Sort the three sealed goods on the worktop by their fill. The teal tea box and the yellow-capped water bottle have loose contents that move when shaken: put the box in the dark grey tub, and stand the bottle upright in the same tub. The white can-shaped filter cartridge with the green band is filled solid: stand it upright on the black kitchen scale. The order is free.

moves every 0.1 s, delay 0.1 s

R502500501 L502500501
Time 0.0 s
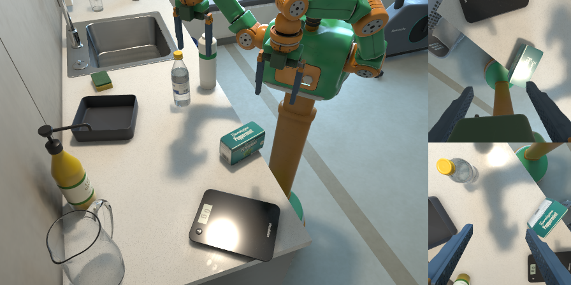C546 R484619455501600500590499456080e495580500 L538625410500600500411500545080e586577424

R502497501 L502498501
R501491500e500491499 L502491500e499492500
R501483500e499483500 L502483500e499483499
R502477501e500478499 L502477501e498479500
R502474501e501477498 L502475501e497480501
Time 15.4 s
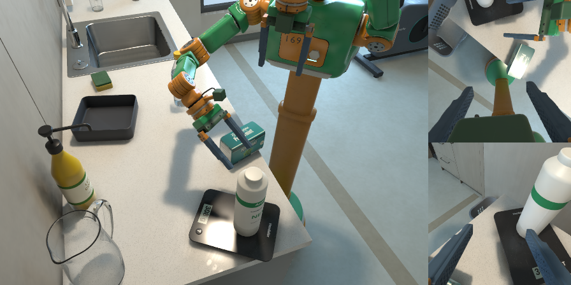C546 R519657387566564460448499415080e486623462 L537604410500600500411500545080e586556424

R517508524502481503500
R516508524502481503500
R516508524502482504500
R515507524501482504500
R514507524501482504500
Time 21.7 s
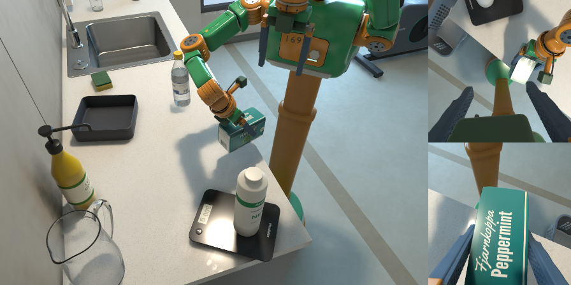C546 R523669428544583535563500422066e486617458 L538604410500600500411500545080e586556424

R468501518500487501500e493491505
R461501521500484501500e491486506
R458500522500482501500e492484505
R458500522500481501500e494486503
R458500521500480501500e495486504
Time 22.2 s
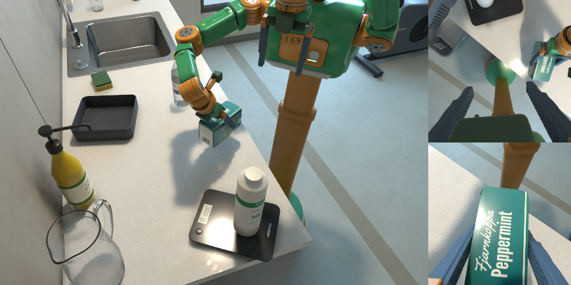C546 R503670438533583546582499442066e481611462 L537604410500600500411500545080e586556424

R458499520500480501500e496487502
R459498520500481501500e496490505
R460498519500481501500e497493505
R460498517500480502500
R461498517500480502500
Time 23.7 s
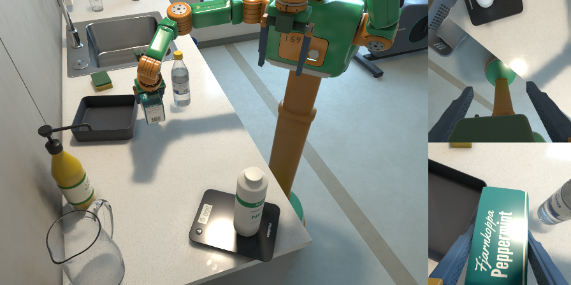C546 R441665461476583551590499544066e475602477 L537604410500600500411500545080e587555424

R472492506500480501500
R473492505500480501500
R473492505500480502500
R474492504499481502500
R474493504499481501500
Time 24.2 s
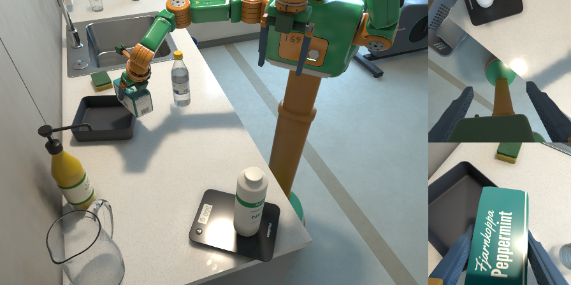C546 R425662464459582539569500573066e474601486 L537604410500600500411500545080e587555424

R474493504500480501500
R475494503500480502500
R476495503499481502500
R476496503499481502500
R477498503500481501500
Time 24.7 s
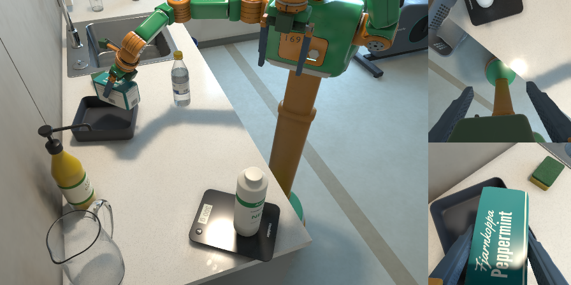C546 R411660466449583522540500592066e475600492 L537604410500600500411500545080e587555424

R479501503500481501500
R481504502500482502500
R486507501500484502500
R491512500499487501500
R496520500499489501500
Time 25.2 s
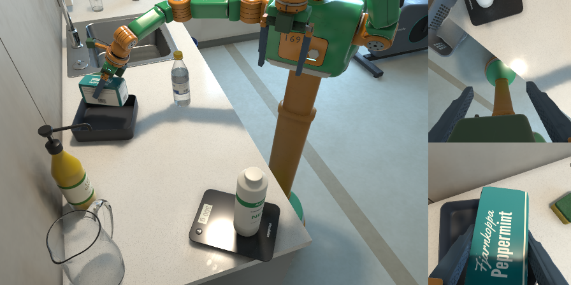C546 R400663467444583505509500600066e475602494 L537604410500600500411500545080e587555424

R500528499500491501500
R502531499500493501500
R502530500500495501500
R502523500500497501500
R503515500
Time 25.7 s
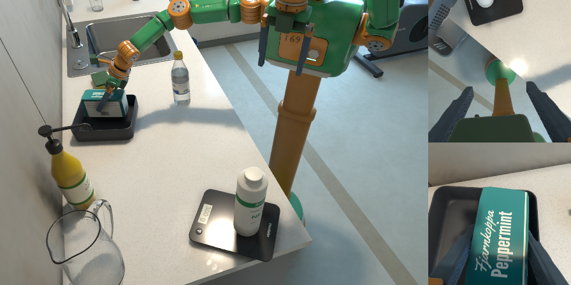C546 R399679467443582497495500600066e475608490 L537604410500600500411500545080e587555424

R504509500
R504505501
hold
R503502500500499499510
hold
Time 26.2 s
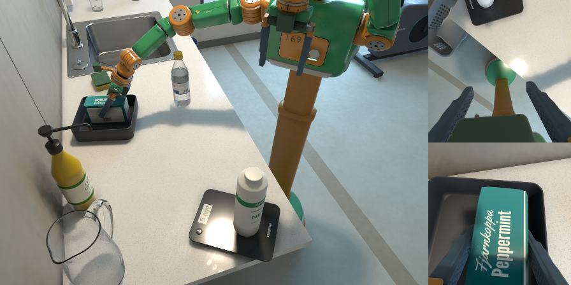C546 R400683467443582497494500600065e475611488 L538604410500600500411500545080e587556424

hold
hold
hold
hold
hold
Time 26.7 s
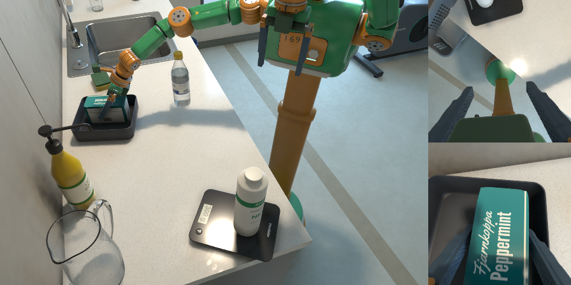C546 R399684466444583496493500600075e475611488 L537604410500600500411500545080e587555424

R503498501
R503498500
R503497500
hold
hold
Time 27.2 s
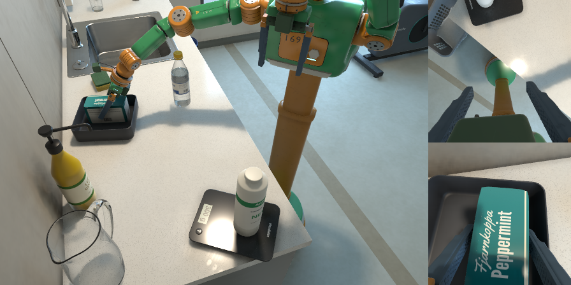C546 R399683466444583496493500600075e475610488 L537604410500600500411500545080e587555424

hold
R503494501
R502488501
R500477501500501500500
R499468500
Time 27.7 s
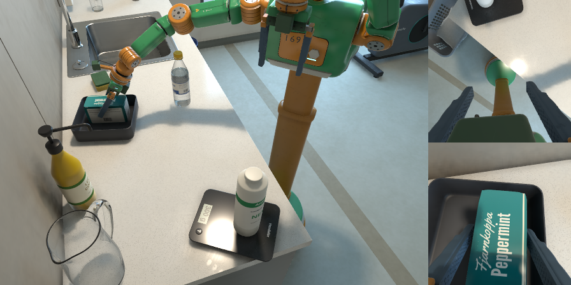C546 R399680466444583497494500600075e475608490 L537604410500600500411500545080e587555424

R499462500500501499500
R499460502500502497500
R503468505500504495500
R508479510500506494505
R515490517499508491500
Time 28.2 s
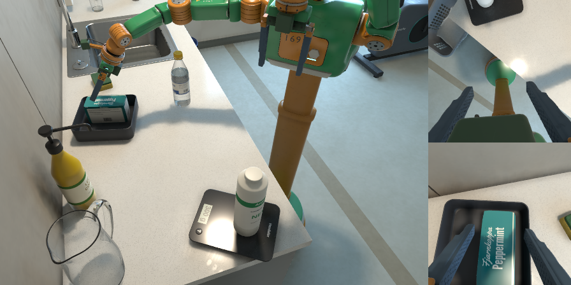C546 R398662468449586500499500600075e475601492 L538604410500600500411500545080e587556424

R521498523499510489500
R526503528499511487500
R529507530498512486500
R531510530498512485500
R532511530497512485500
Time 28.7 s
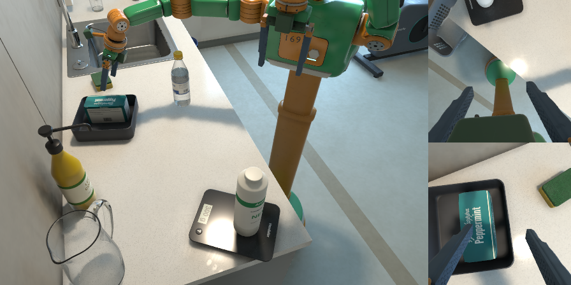C546 R410662481469595505519501598080e476600500 L537604410500600500411500545080e587555424

R532511529496512486500
R532510527496513486500
R531508525496513486500
R531506523495512486500
R531503521494513487500
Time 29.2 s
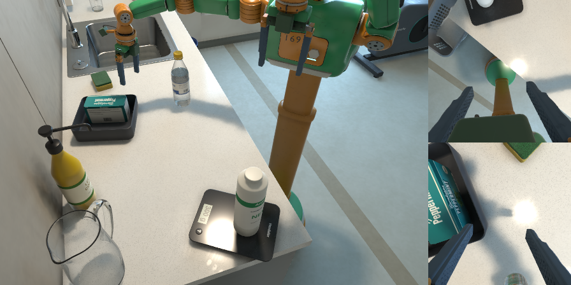C546 R425668496495600502542501591080e479600508 L538604410500600500411500545080e587556424

R530501518493513488500
R530499516493513488500
R529496514493513488500
R529494511492513489500
R528493509491513490500e508503513 Le499501501
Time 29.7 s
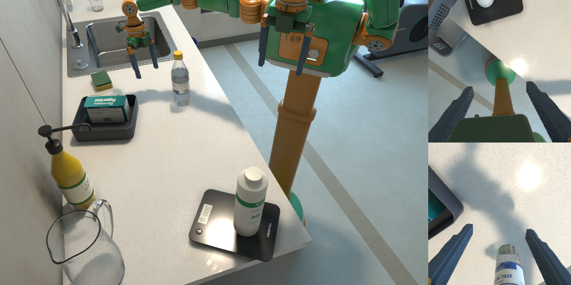C546 R440667504515598487563501578080e482599515 L538604410500600500411500545080e587556424

R528490507491513490500
R528489505491513490500
R526489503491513491500
R525489501490514491500
R524490500489514492500
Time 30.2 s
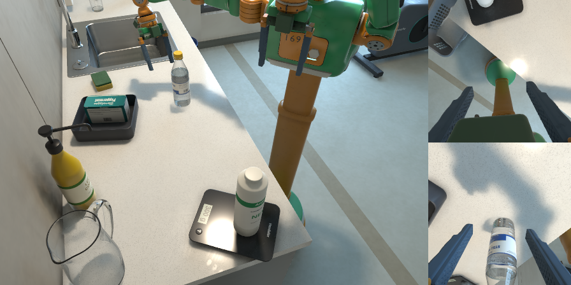C546 R453662507524591465581501559080e490599525 L538604410500600500411500545080e587556424

R522492499489513493500
R520494497488513493500
R518497495488513493500
R514500493489511495500
R510502492491509496500
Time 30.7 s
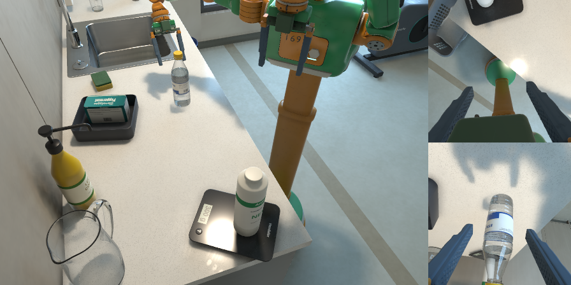C546 R463659506523578441593501536080e500603532 L538604410500600500411500545080e586556424

R506503494494507497500
R503502495496504499500
R502501497
hold
hold
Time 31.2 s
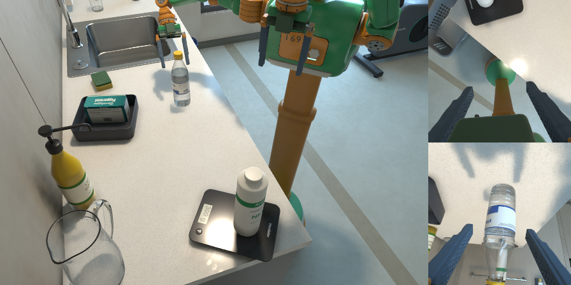C546 R464661503519572433596501528080e502605534 L538604410500600500411500545080e587556424

hold
hold
hold
R501501500
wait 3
R504502495500500499500
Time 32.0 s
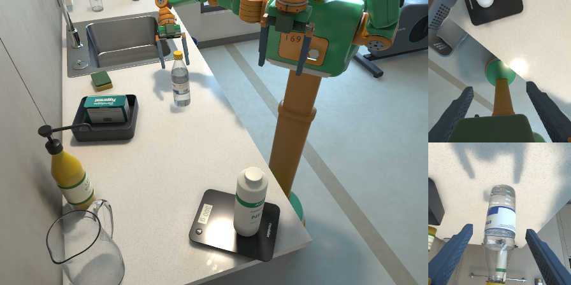C546 R464661504519572433596501528080e502605533 L538604410500600500411500545080e587556424

R508505488
R511511477
R513515469500501500500
R513516467
R511514470
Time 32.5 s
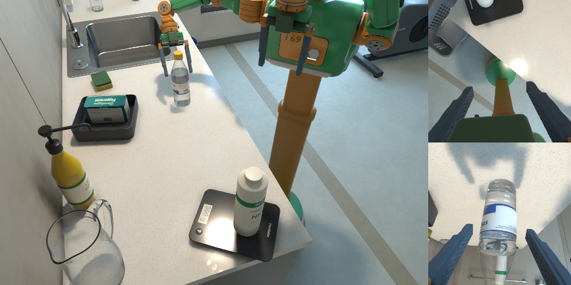C546 R469667493520572433596500528080e506607535 L538604410500600500411500545080e587556424

R507509479
R504505488
R503503495
R503501498
R502500499
